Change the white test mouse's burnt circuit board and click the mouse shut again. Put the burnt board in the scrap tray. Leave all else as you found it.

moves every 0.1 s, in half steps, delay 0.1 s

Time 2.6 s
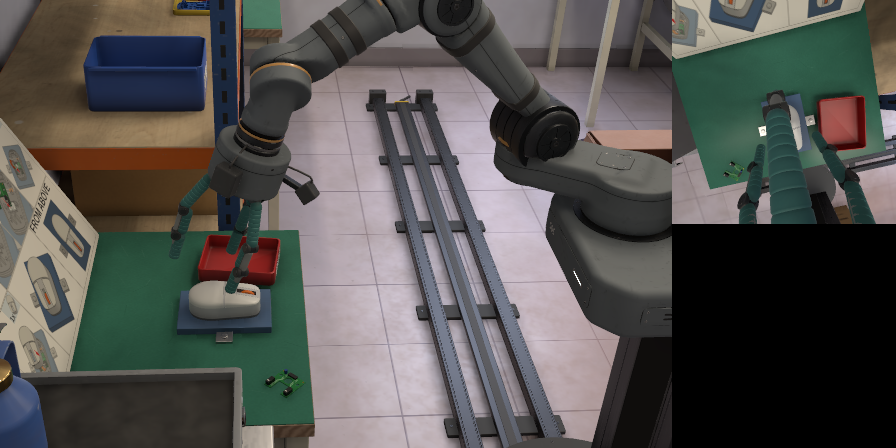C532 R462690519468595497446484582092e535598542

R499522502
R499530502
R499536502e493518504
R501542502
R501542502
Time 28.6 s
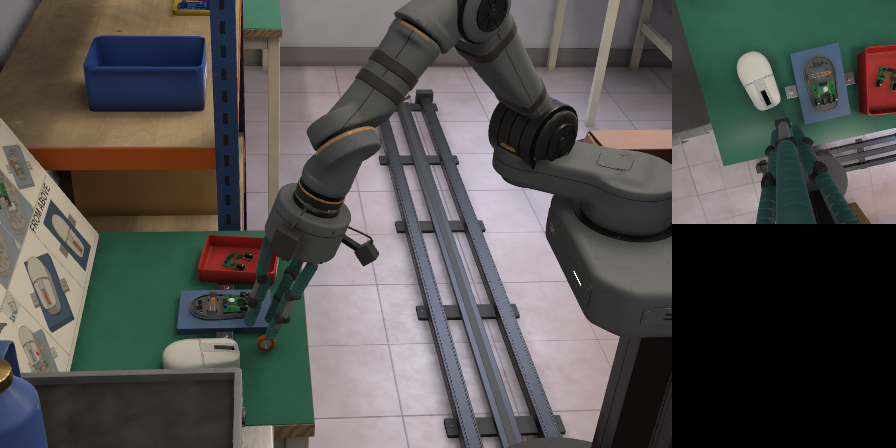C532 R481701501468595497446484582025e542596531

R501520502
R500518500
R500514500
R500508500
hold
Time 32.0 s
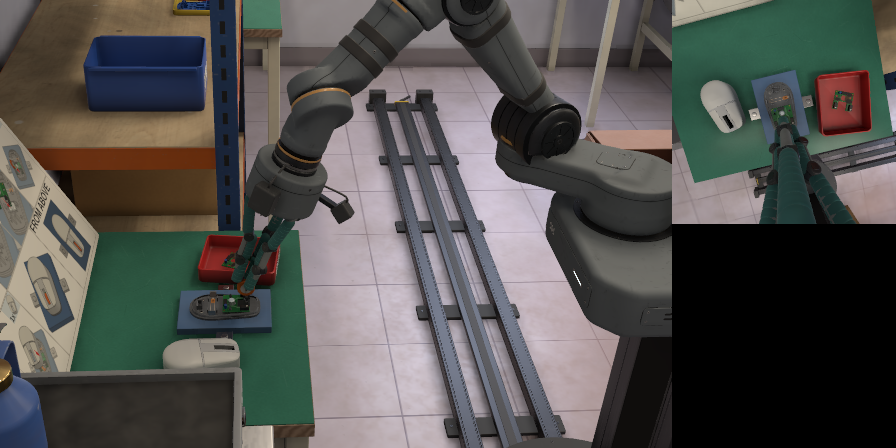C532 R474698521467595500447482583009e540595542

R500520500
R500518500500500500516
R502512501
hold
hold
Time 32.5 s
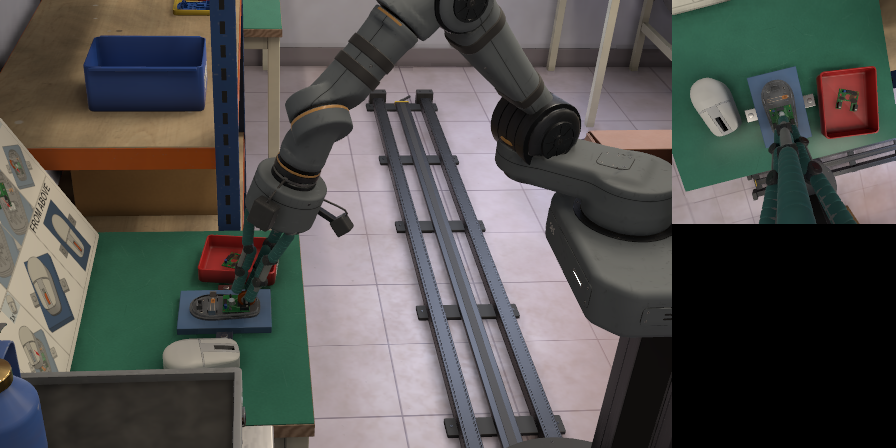C532 R474702521467595501448481583018e539596541

hold
hold
R500498500
R500484500
R497470495500500500512
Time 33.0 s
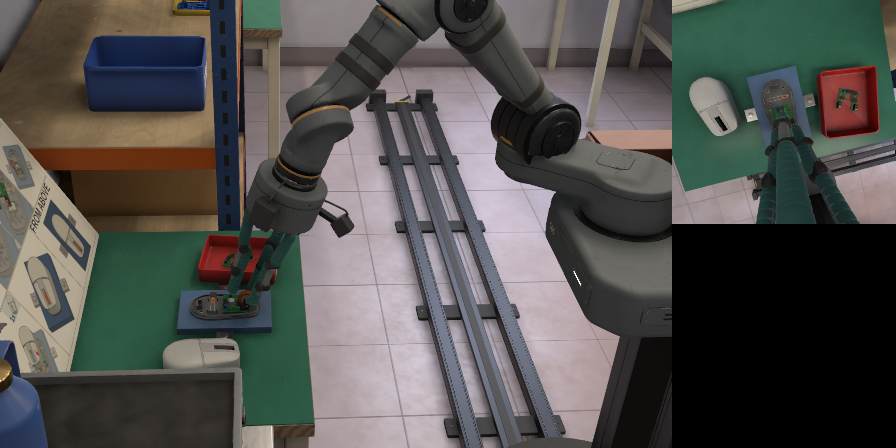C532 R474702521467595501447481583025e540596541

R485466474500496500500
R472472454500490500525
R466484441498488499500
R464490439498490499525
R466496441500490500500
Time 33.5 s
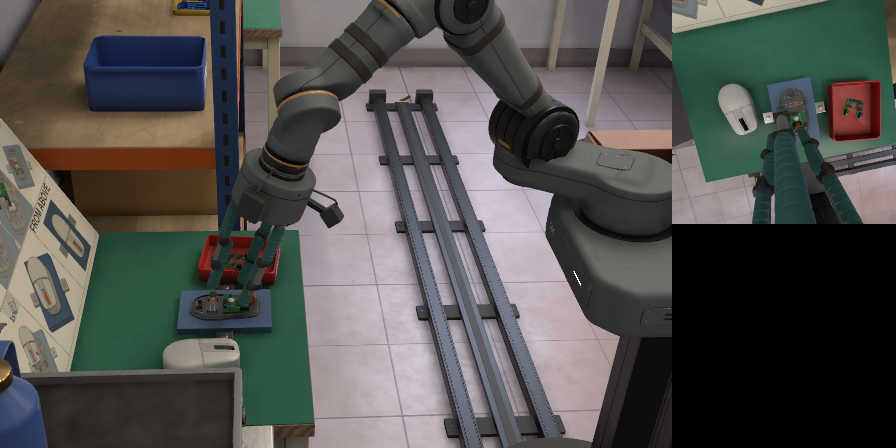C532 R469695512468595498443482580048e538596537

R466500439500488500521
R464504439498488499500
R466508441498490501518
R472516449498492501500
R478520462498492501500
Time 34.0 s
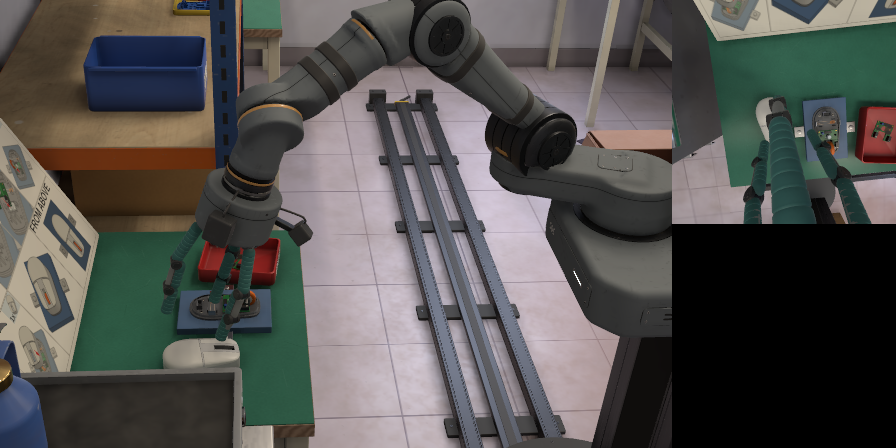C532 R459695496469595494435484574083e529603527

R487514481
R495504494
R500498500499500502500
hold
R500504500
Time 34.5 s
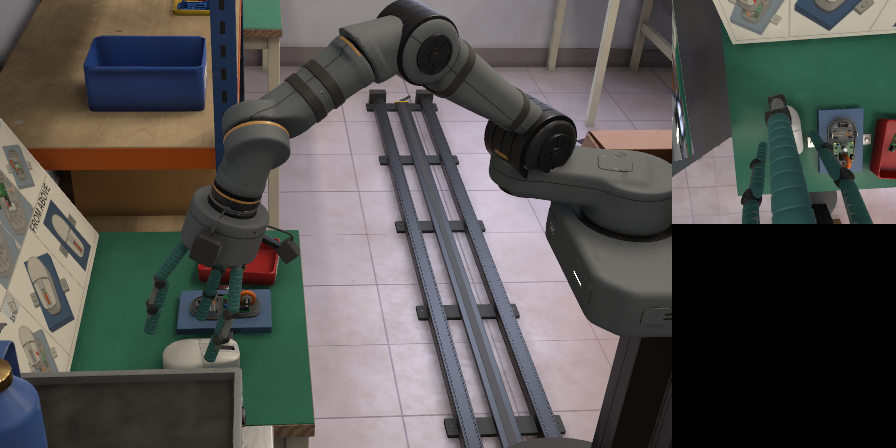C532 R456698491469595492432484572086e526607523

R500514500
R499526502
R500534500
R500536500
R500532500
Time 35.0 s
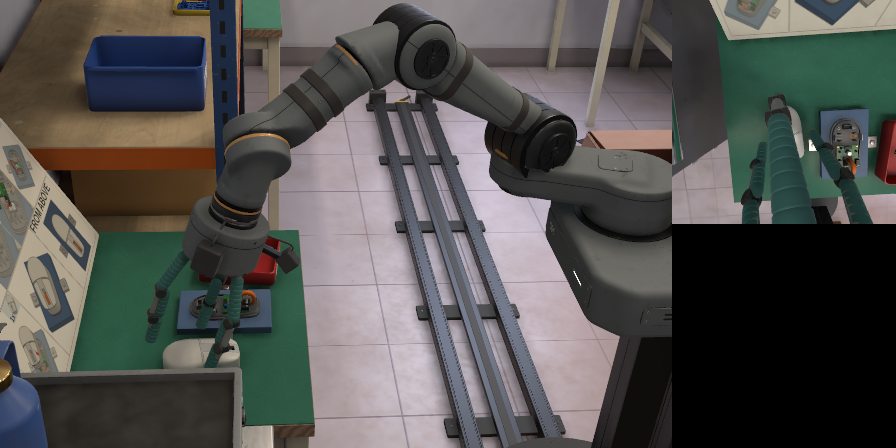C532 R456704491469595492432484572086e525610523

R502524501
R500512500
R500504500
Re501506504
R500500500500500500471
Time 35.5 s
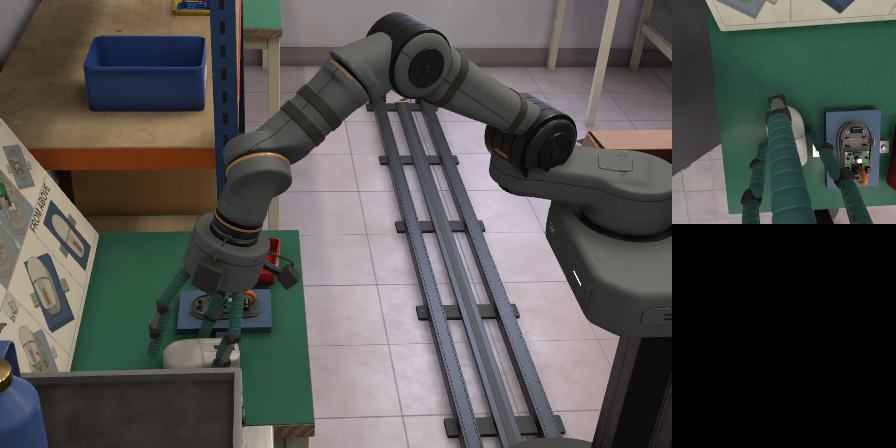C532 R456708491469595492432484572086e524611522

hold
hold
hold
hold
hold
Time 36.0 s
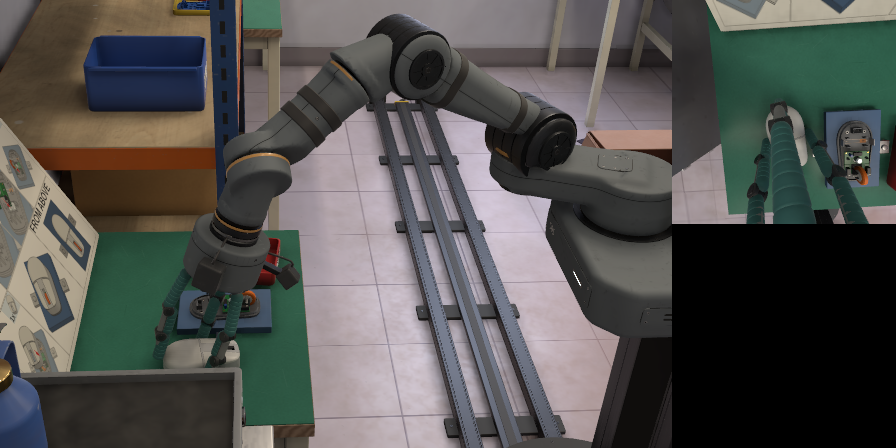C532 R456708491469595492432484572067e524612523

hold
hold
R500498500
R500484500
R500468500
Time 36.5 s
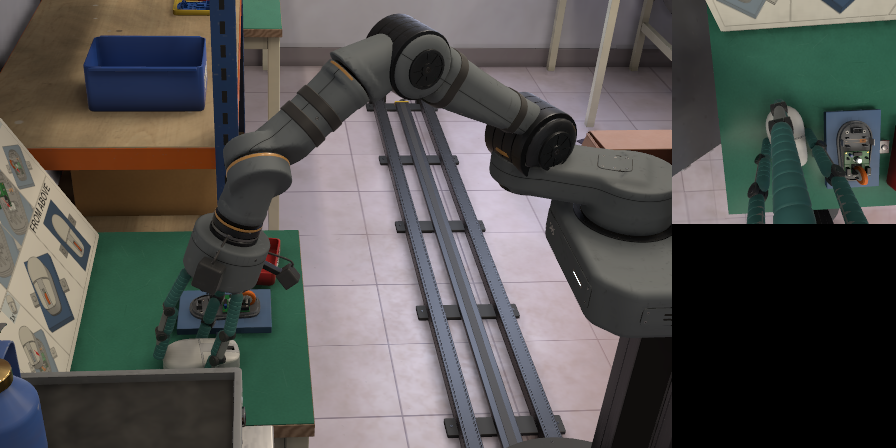C532 R456708491469595492432484572066e525611523

R500452500
R501444504
R505450531500506500500
R509464559500510500500
R511480579500514500500
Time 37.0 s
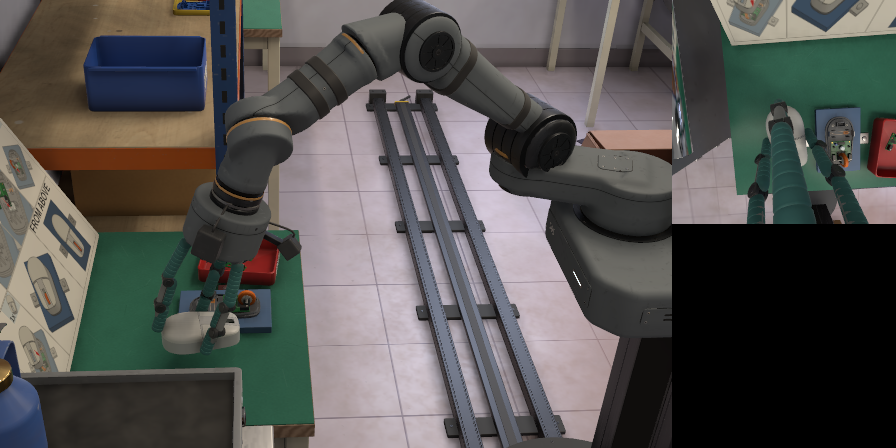C532 R457696494468595493434484573066e528606526

R514492584501516498500
R515502582501514498500
R512508577501512498500
R510514557501510498500
R506518535500508500500
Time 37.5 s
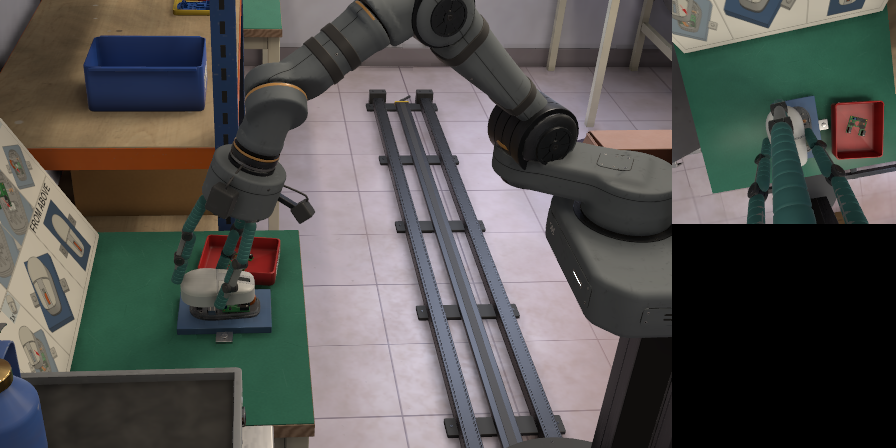C532 R460694515468595496443484581066e533600539

R504512516
R501504504
hold
hold
R502506501
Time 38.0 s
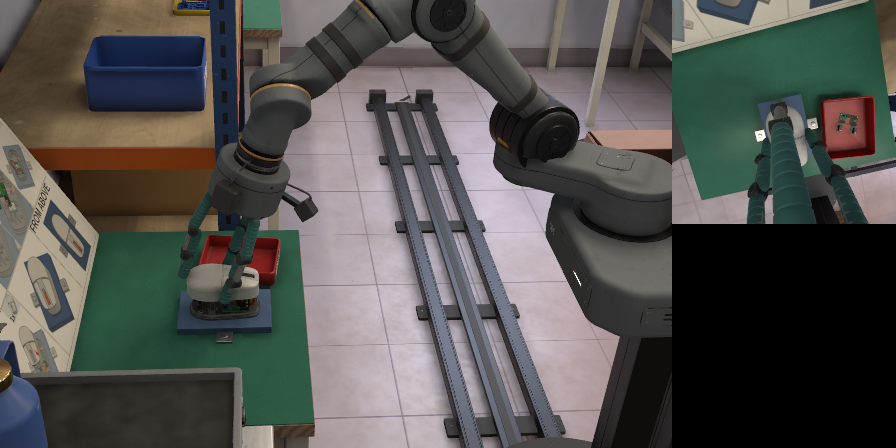C532 R461697520468595498446484583066e533599541

R502514499
R502524501
R500530500
R500528500
R500522500
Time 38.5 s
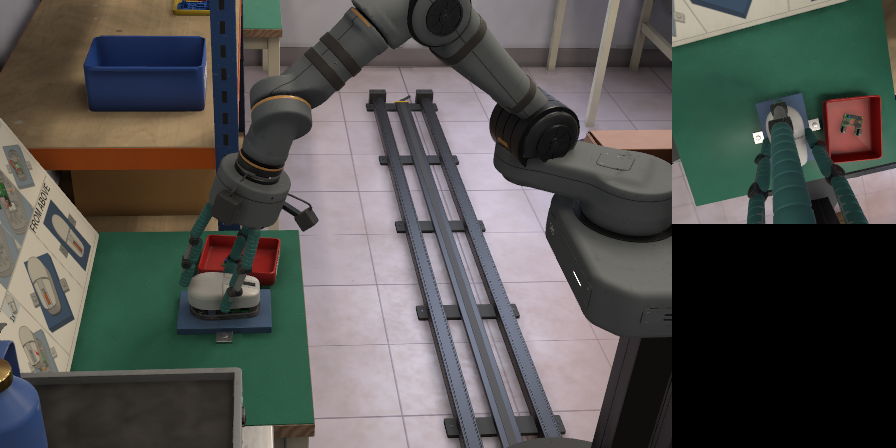C532 R461702520468595498446484583066e531602540

R500516500
R500516500
R500522500
R500526500
R500514500
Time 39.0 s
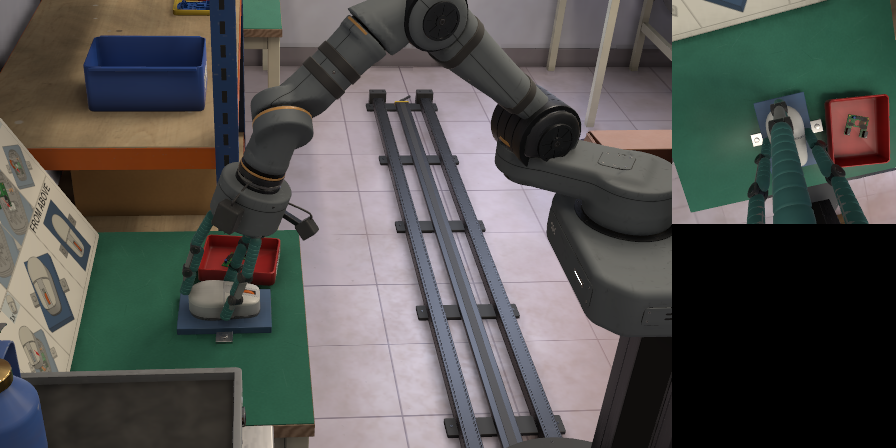C532 R461704520467595497446484583066e530602540

R498500499501500498500
R500496500
R500494500
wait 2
R500496500
R500500500501500498520
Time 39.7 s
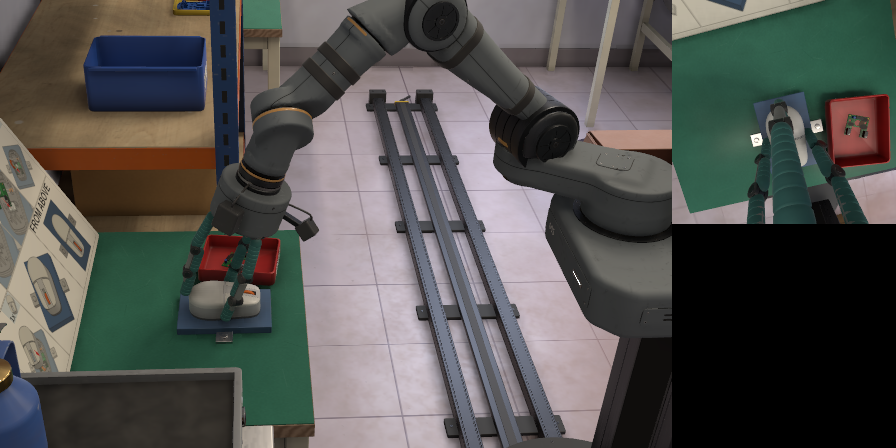C532 R461704520468595498446483583066e531602540

hold
hold
hold
R500502500500500500500
hold
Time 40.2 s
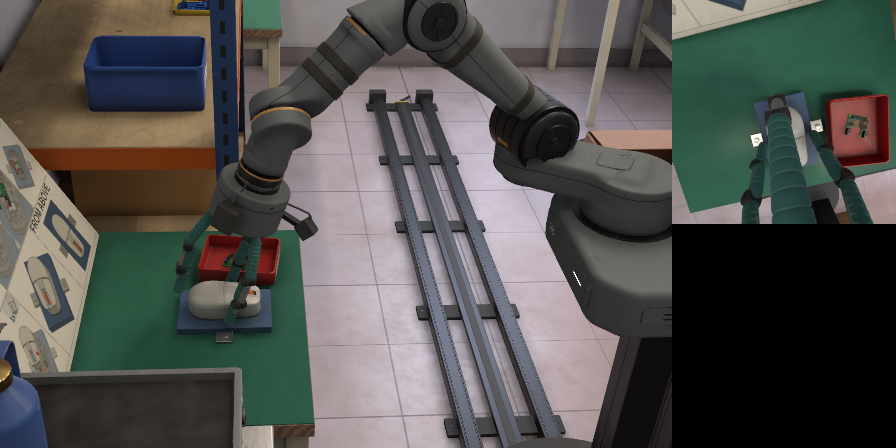C532 R461704520468595498446484583086e530602540

R502498501
R502480501
R500460500
R500444500
R504438501
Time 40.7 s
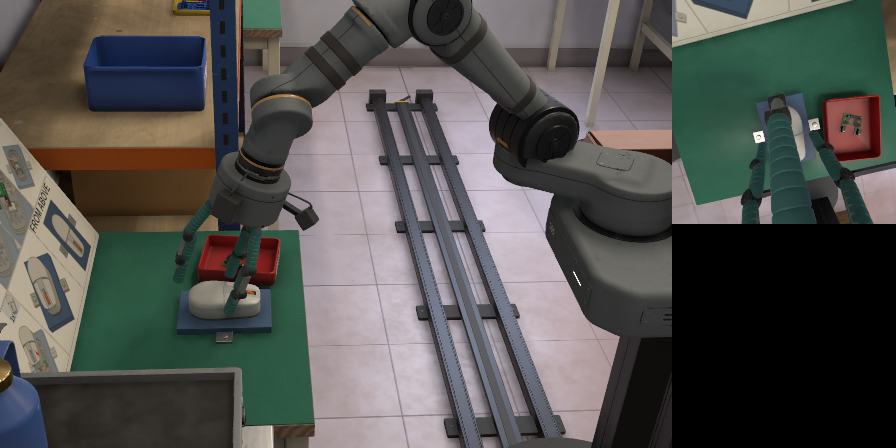C532 R461697520468595498446484583086e533599541

R519442506
R534448511
R543454515
R541458515
R532466512
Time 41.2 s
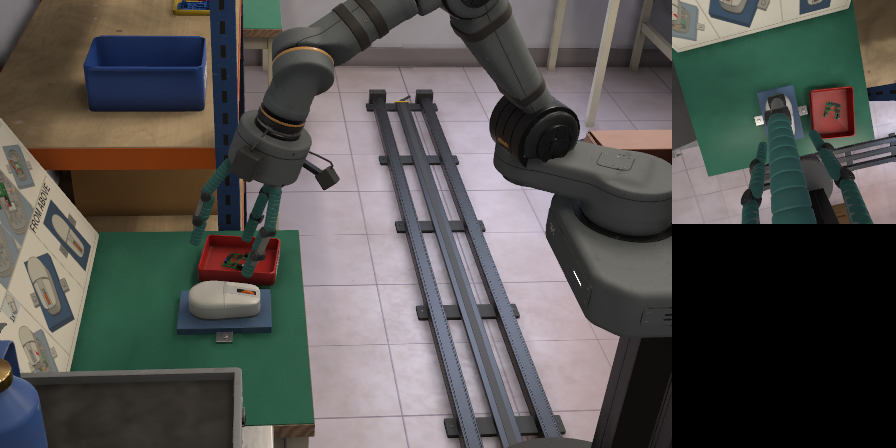C532 R469684522467594498446483583086e542592544

R523476507
R511488504
hold
R500502500
hold
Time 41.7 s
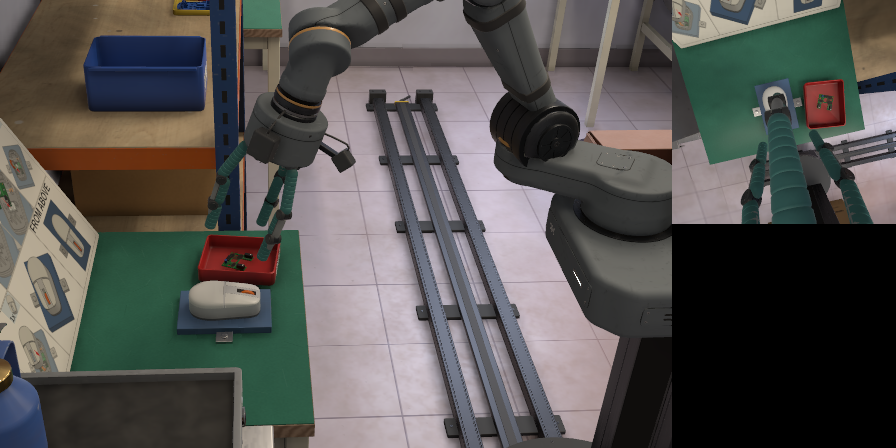C532 R473679524468595498446483583086e547589547

hold
hold
hold
hold
hold
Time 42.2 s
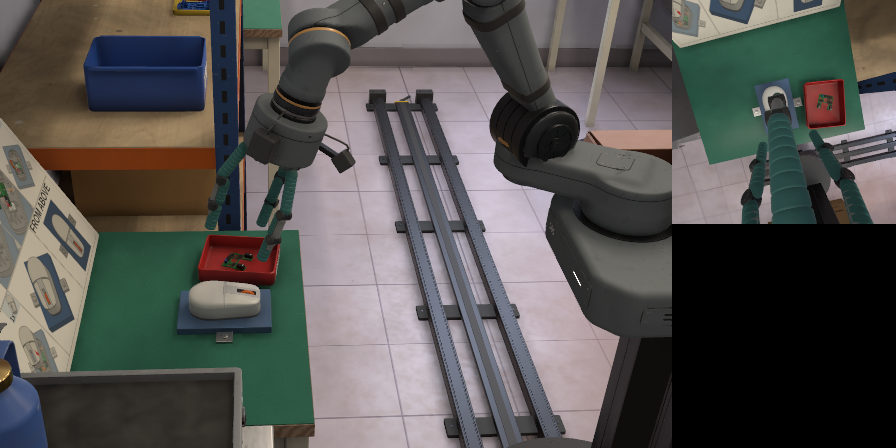C532 R473679524468595498446483583086e547589547

hold
hold
hold
hold
hold
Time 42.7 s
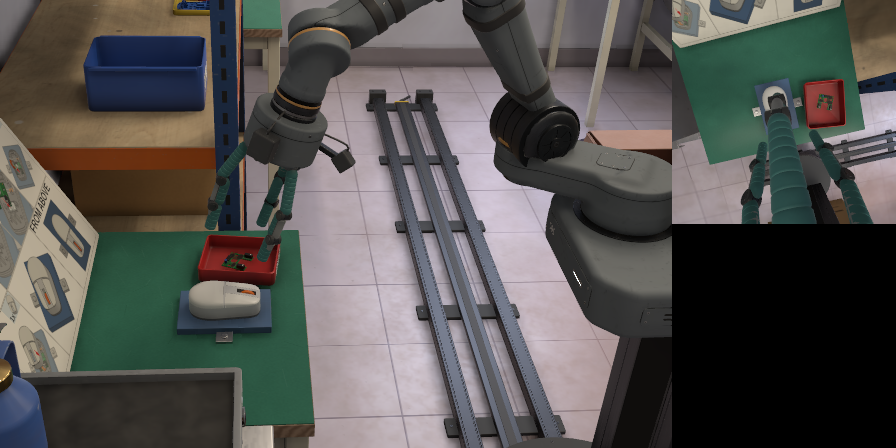C532 R473679524468595498446483583086e547589547

done
